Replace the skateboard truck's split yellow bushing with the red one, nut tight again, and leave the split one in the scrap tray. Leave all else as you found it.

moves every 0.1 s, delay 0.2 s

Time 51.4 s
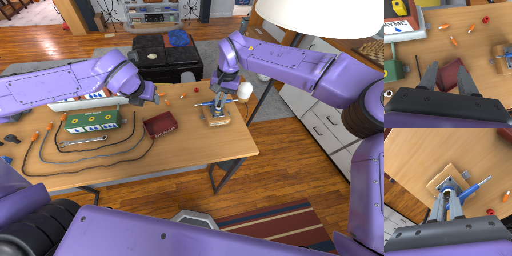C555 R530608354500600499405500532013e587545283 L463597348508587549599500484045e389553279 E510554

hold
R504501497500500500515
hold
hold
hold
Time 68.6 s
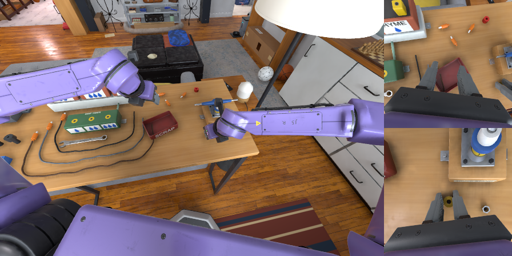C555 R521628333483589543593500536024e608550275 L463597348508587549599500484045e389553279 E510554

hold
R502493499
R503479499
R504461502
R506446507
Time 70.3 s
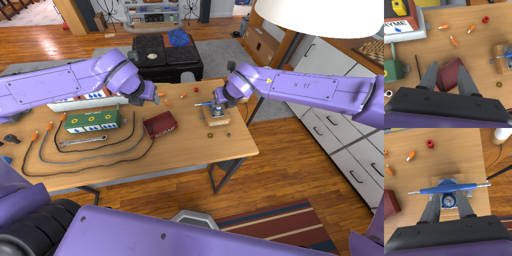C555 R530610357488587548597500524038e606546274 L463597348508587550599500484045e389553279 E510554

hold
R503501498500500500462
hold
hold
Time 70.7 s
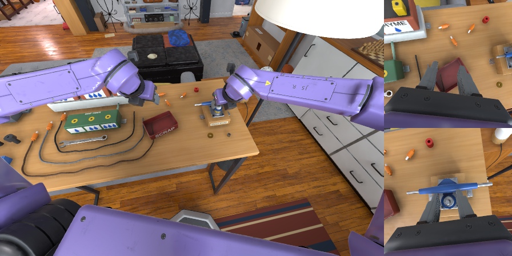C555 R530611357488587548597500524038e606546274 L463597348508587549599500484045e389553279 E510554

hold
R503500499
R503493499
R503484499
R502476499
R501467498
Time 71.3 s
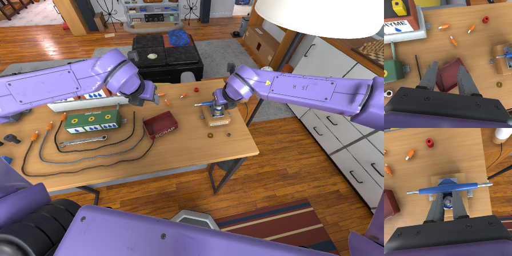C555 R530610357488587548597501524021e606546274 L463597348508587549599500484045e389553279 E510554

R494466494502499500500
R484481489501496499500
R469500484500492499500
R457517478499489499500
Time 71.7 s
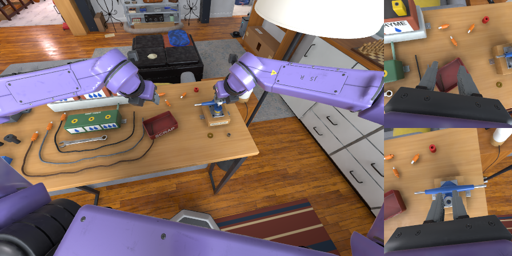C555 R529602357488587548597500524021e606543273 L463597348508586550599500484045e389553280 E510554

R450530474500487500500
R450536472500486501500
R460544477500489501500
R472550483
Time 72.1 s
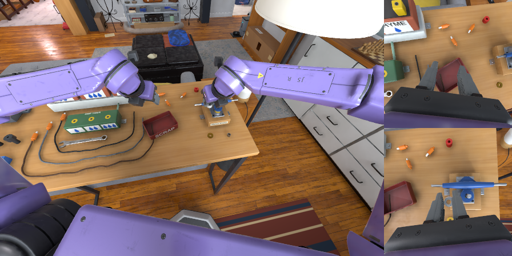C555 R516604351484587546594499535021e601543276 L463597348508587549599500484045e389553279 E510554

R486548490
R495541495501499500500
R500531497
R502523498
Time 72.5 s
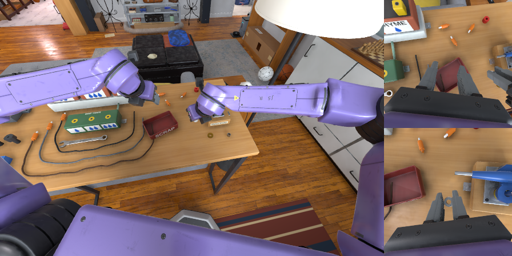C555 R504619345479587544590500543021e594548282 L463597348508587549599500484045e389553279 E510554

R503514498
hold
R503503499500500500500
hold
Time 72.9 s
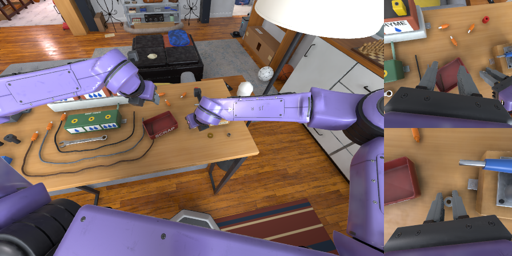C555 R503628345479587544590500544021e593552284 L463597348508587550599500484045e389553279 E510554

hold
R503502499500500500515
hold
hold
hold
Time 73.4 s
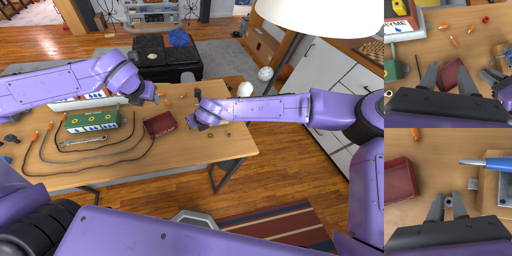C555 R503628345478587544590500544035e593552284 L463597348508587550599500484045e389553279 E510554

R502498498
R502486498
R503471499
R506454501
R511447504499503500508
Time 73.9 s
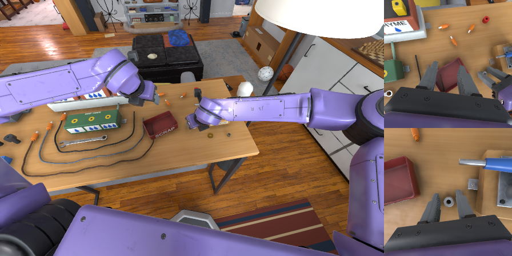C555 R503627344478587544590500544036e593552284 L463597348508587549599500484045e389553279 E510554

R515455506493515504500
R519470507486529509508
R521484509480541512500
R523491510478547512509
